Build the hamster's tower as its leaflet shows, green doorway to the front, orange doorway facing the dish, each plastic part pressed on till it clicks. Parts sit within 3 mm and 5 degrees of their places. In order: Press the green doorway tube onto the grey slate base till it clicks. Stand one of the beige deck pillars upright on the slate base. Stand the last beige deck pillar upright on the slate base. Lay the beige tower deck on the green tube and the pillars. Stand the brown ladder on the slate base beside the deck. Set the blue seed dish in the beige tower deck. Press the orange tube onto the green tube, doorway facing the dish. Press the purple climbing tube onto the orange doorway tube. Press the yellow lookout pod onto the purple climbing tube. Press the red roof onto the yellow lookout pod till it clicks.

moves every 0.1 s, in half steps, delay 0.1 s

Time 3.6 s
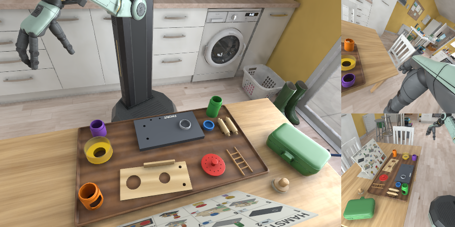C547 R404596393501600497441498420116t519487648i527625649m505626650r484626645e463579484

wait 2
Ri501500500m501500500r500488501
Ri502500500m502500500r500451492
Ri503500500m502500500r502429465
Rm502500500r503439437
Rr503471444
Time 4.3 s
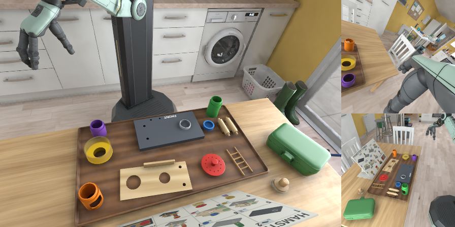C547 R404596393501600497440498420116t519487648i529625649m507626650r483578637e463579484

hold
Rr500500491
Ri500499500
R516502502t500504501i500494501m500496500
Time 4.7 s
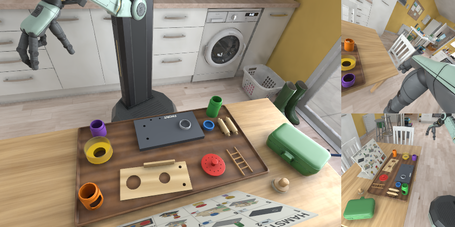C547 R404596393501600497440498420116t519487647i530625649m508626650r486549581e463579484

R538508504t500507501i500491501m500493500
R561514506501498502500t500510501i500489500m500490500
R581516507501494502500t500510500i500489500m500489500
R598520508502488503500t500510500i500489500m500489500
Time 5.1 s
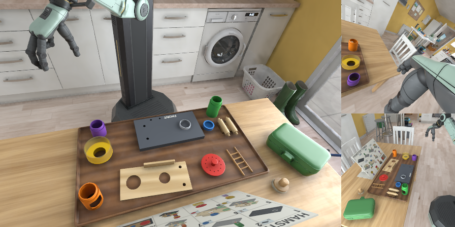C547 R412598393500600497441498419104t520494649i530615650m508619650r487548580e467581487

R609522510503484505500t500511500i501495500m500489500
R614524509504480507500t500506500i501496500m500495500
R615526508507476507500t500505500i500497500m500495500
R615526508507476507500t500504500i500498500m500498500r500500499
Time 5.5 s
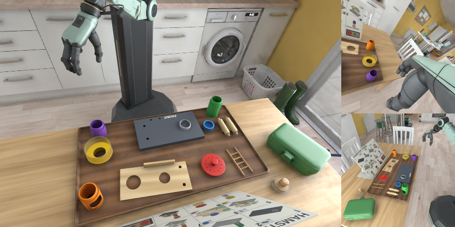C547 R439603395495600500453497412081t520506649i531605650m508606650r487548580e478584498

R616526510505474508500t500516500i499492500m500492499r500500497
R616526510504472509500t500502500i500499500m500498500r500500499
R616526510504472509500t500509500i500495500m500494500r500500499
R616526510504470509500t500493500i500503500m500502501r500500502
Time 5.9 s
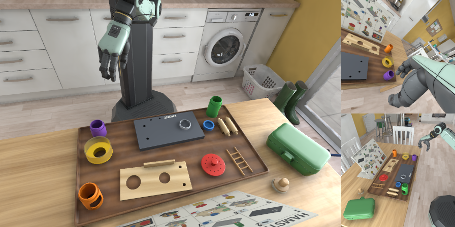C547 R461608397487599502469498405065t520516649i530600650m508601649r487549578e482585505

R616526510504470509500i500502500r500500501
R616526510504470509500
R616526510502470511500
R615526511499470510500
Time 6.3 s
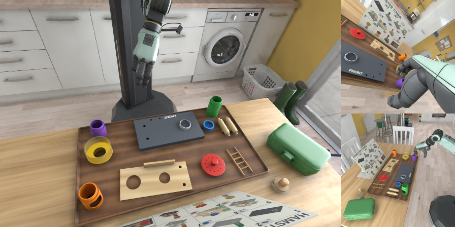C547 R490615399476597500494499400074t520510649i531602650m508602650r487548580e484585509

R615526511499470510500
R615526511501470509500
R618526512501472509500
R616524510498472508500
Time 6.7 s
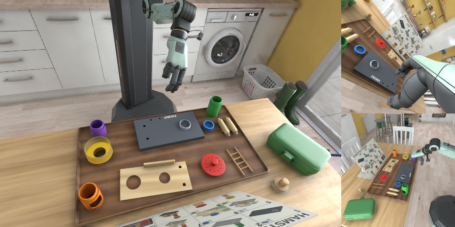C547 R512620401469595495514499401074t520510649i531602650m508602650r487548580e485585508

R615524511498474508500
R615524511497476507500
R613526512497478507500
R608524511499480506500
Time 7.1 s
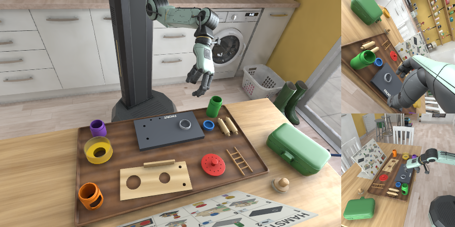C547 R538625402463592487533500406074t520510649i531602650m508602650r487548580e491585503

R596522509498484504500
R583520506498488501500
R571518506
R553518504
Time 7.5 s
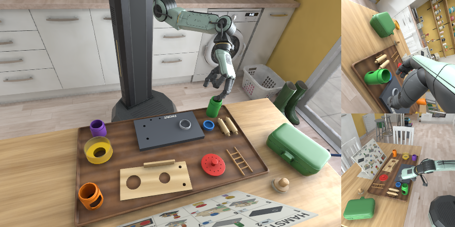C547 R561631404461590480545500411074t520510649i531602650m508602650r487548580e503582496

R534522501
R519518500
hold
R500500500500498500500
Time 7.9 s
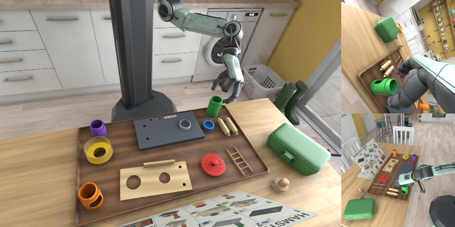C547 R568634404461590480545500411074t520510649i531602650m508602650r487548580e506581494

hold
hold
R497510499
R493526497
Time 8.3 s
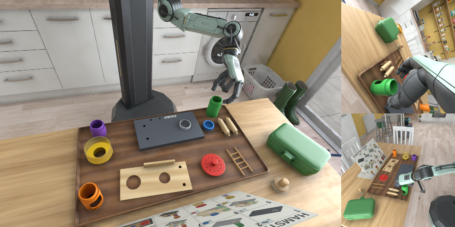C547 R568635404461590480546500411074t520510649i531602650m508602650r487548580e506581494

R491536494
R491538494m500499500
R492534495t500504500i500497500m500496500
R493528497t500507500i500493500m500492500
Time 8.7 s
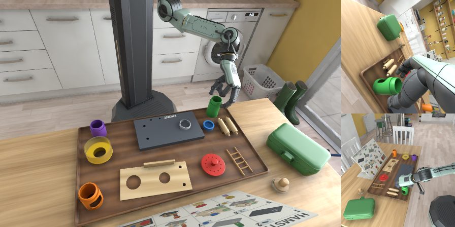C547 R566641403461590480546500411074t520510649i531602650m508602650r487548580e505581494

R497516499t500510500i500490500m500490500
R498506501t500511500i500489500m500489500
Rt500510500i500489500m500489500
R500500500t500509500i500489500m500494500
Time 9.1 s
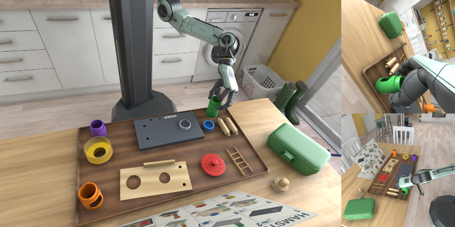C547 R566645403461590480546500411055t520519649i531593650m508592650r487548580e505581494

Rt500508499i500496499m500496498r500500499
Rt502527494i499490497m500489495r500500497
Rt504543487i498482495m500481493r500500496
Rt504544486i498479495m499479493
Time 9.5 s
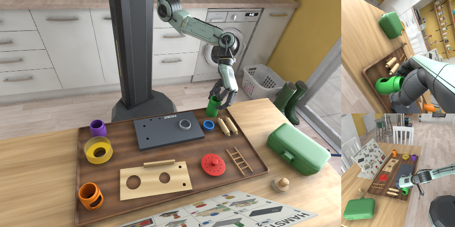C547 R566645403461590480546500411050t519520649i531590650m508589650r487549578e505581494

Rt504545485i497475494m499475492r500500497
Rr500500497
Rr500500497
Rr500501497
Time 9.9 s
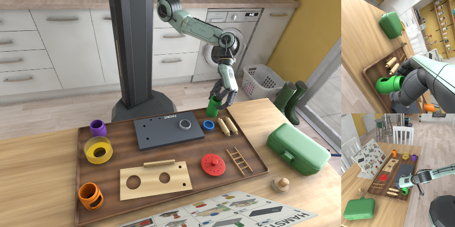C547 R566645403461590480546500411048t520522649i531589650m507589650r487549574e505581494

Rr500501497
R499486498500498500500
R498466497500496500500t504545484r500501497
R492452491500482500500
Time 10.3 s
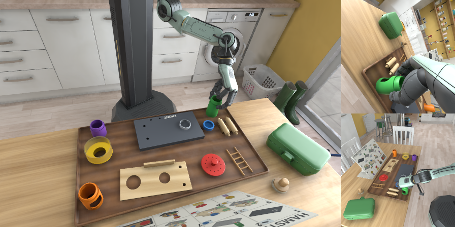C547 R565643403461590480547500412048t520522649i531589650m507588650r487550570e504581495

R483448485500466500500
R477450479500458500500r500502498
R477458479500454500500
R477464479500454500500
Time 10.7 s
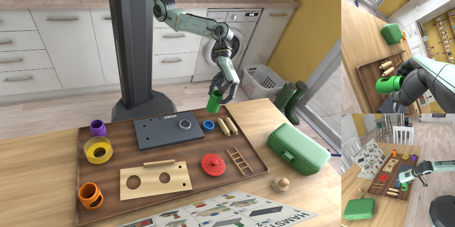C547 R563633400467590472565500424048t520522649i531589650m507588650r486551568e498583497

R476470478500456500500
R472476480500458500500
R470480479500458500500
R470484479500456500500
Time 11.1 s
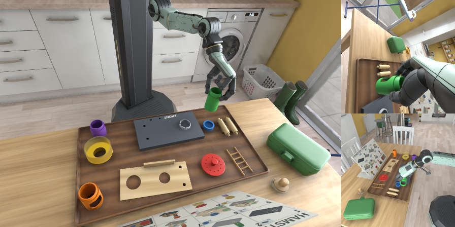C547 R557626394480590461589500454048t520522649i531589650m507588650r486552567e492584497

R469488478500456500500
R466490477500456500500
R464492478500452500500
R460494476500450500500
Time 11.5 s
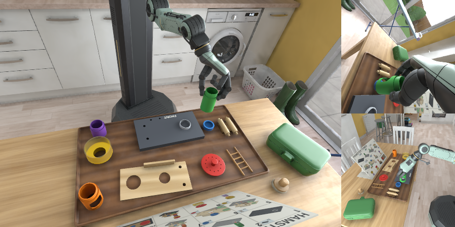C547 R551624390493590457599500483048t520522649i531589650m507588650r486552567e491583494

R455498475501446502500
R453502471501444502500
R451510470501444502500
R453516471501444502500
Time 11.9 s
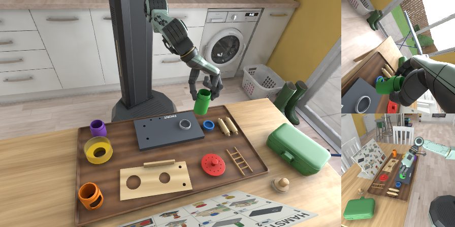C547 R541623384514589457596500529048t520522649i531589650m507588650r486552567e489579477

R458524475502448503500
R464530481502456503500
R469534485501462502500
R475534488501470502500
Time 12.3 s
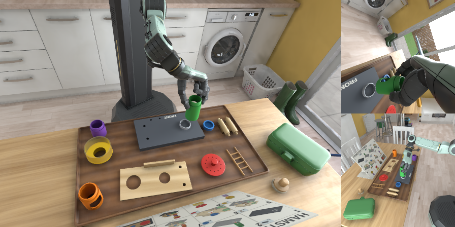C547 R532629379528589465578500563048t520522649i531589650m507588650r486552567e487571460

R484532494501480502500
R492528498501488502500
R497514499
hold
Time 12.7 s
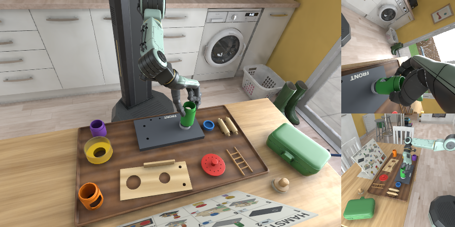C547 R529636378533590470568500573048t520522649i531589650m507588650r486552567e487567454

hold
R500502500501500502500
R498506497503498505500
R498506494506496506500
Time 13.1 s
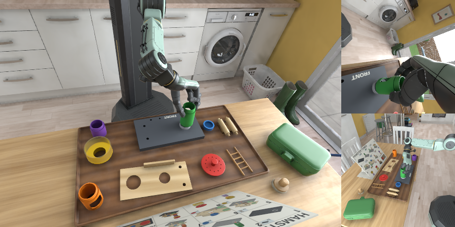C547 R529636378532590471568500573048t520522649i531589650m507588650r486552567e487566453

R501508497
R500510500
R499512503
R500510500
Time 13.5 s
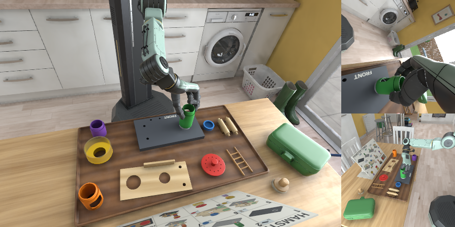C547 R529638377530592473567499574048t520522649i531589650m507588650r486552567e488564450

R500510500
R500510500
R500510500
R501510502
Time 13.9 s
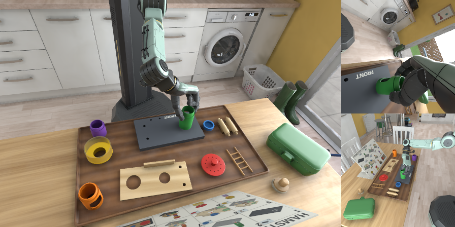C547 R529640377530591473567499574048t520522649i531589650m507588650r486552567e488563449

R499514503
R500518500
R500522500
R500522500
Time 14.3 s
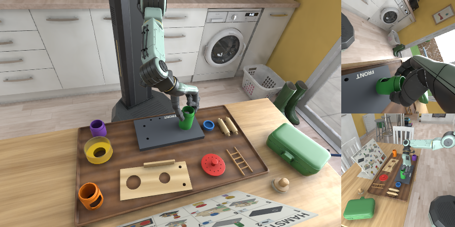C547 R529641377531591473567500574048t519522648i531589650m507589650r486552567e488562449

hold
hold
R501510502t503528494i499485498m500485496
R501500502t500505500i500497500m500497500
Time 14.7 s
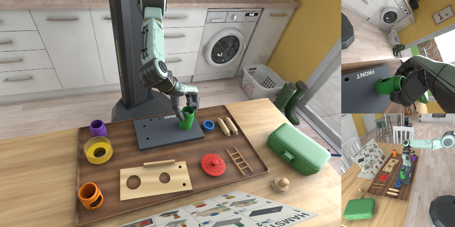C547 R529641378531591473567499574048t519522648i531589650m507589650r486552567e488562448

R500500500t500499500i500501500m500501500
R500500500
Ri500501500m500501500
Rt500500499i500501500
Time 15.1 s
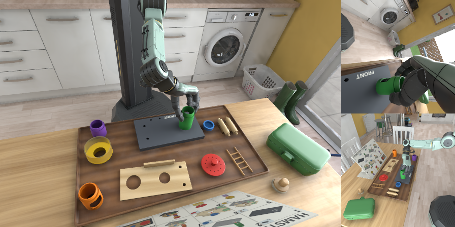C547 R529641378530591473567499574052t519520649i531591650m507590650r486552567e488563449

Rt500497500i500504500m500504500
Rt500493500i500508500m501508500r500498505
Rt500494500m501507499r500496508
Rt501498500i500503500m501503499r500497509
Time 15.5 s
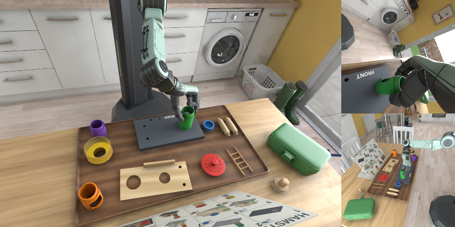C547 R529641378530591473567499574059t519517648i531595650m507594650r487552568e488563449

Ri500499500m501499500r500499507
R500498500t501499500i500501500m501501500r500500505
R497480502t500497500i500502500m500503500
R494462506
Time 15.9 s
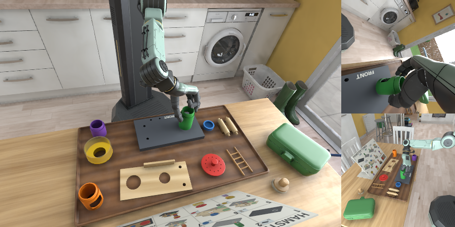C547 R529640378530591473567499574065t520514648i531599650m508598650r487549578e488564450

R494454509r500500501
R493456507m500501500
R495474503
hold
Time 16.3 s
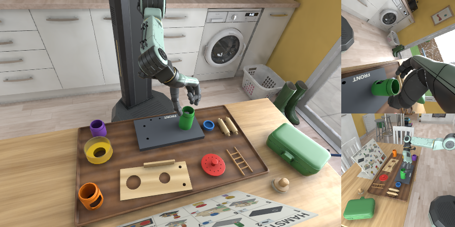C547 R527630379530591473567500574070t519512648i531600650m508600650r487549580e487567454

R500500500
hold
Ri500501500
Rt500497501i499504501m500494498
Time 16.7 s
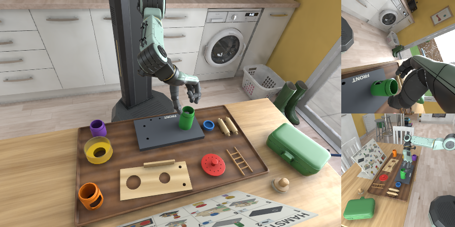C547 R527630379530591473567500574070t519511648i531600650m508601650r487549580e487566454

Rt500490501i495512501m499478488
Rt500482500i493517500m499457464
Rt500480499i491518498m500462453
Rt500485498i493513497m501476455
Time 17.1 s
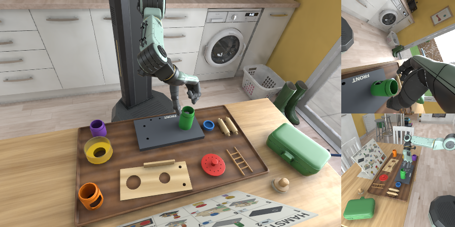C547 R527630379530591473567500574073t519502649i527612651m506576636r487549580e487566454

hold
hold
Rm500500496
hold
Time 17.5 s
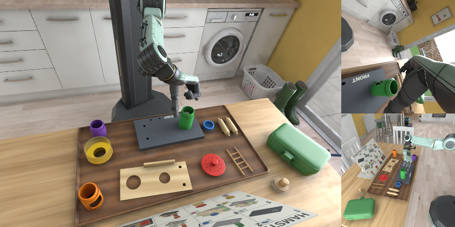C547 R527630379530591473567500574081t519487647i520622649m507552591r487549580e487566454

hold
hold
hold
R523494506498504501500t500508501i499497500
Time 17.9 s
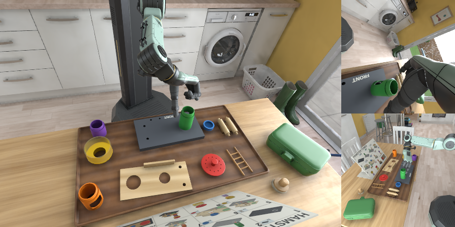C547 R527630379530591473567500574082t519487647i520622650m508553590r487549580e487566454

R549488513497508499500t500511501i499494500
R571488521496516501500t500513501i500492500
R589490526496524501500t500511500i500494499
R602502529494530502500t500511500
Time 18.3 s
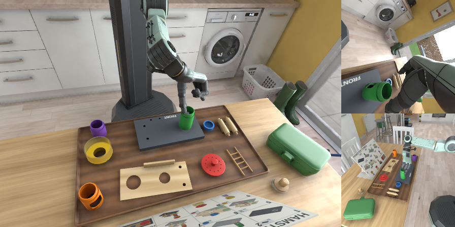C547 R539628382527591468574502567064t519499649i519612652m508553590r487549580e492571462

R610518529491534501500t500511500i500496499
R612532529491536501500t500512500i500493499
R607540528491536501500t500512500i500491500
R594548522491532501500t500511500i500490500
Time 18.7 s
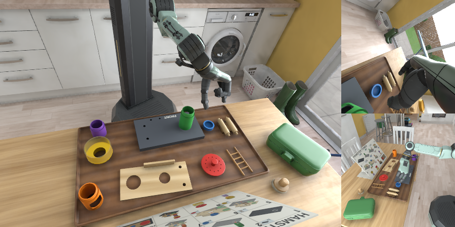C547 R563633387514590458589507546047t519513649i519604650m508553590r487549580e499576474

R580554520494526502500t500510500i500489500
R559554514496520501500t500509500i500489500
R544552509494516499500t500508500i500489500
R529546507t500508500i500489500
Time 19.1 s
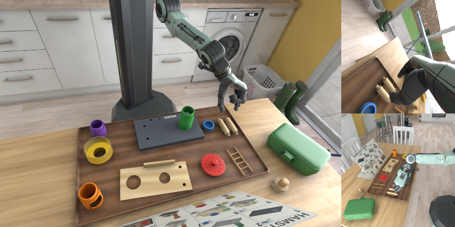C547 R579644390504588453596510528029t519525649i519592650m508553589r487549580e505576477

R515536505497502499500t500499500i500495500
R506520501t501509498i501489498m500500499r500500499
Rt500499500i500499500m500500501r500499500
Rt500503500i500496500m500500501r500499500
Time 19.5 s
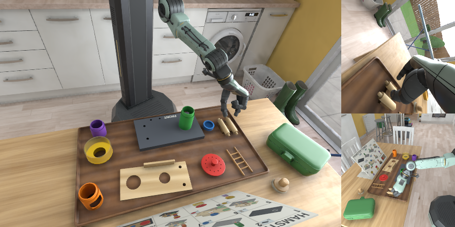C547 R582651391503588452596511525020t519529648i520584650m508553589r487549580e507576477

Ri500500501m500500501r500500501
Rt502518496i503482496m500500498r500501498
Rt500500501i500499500m501500500r500501500
R500504500t500503500i500497500m501500500
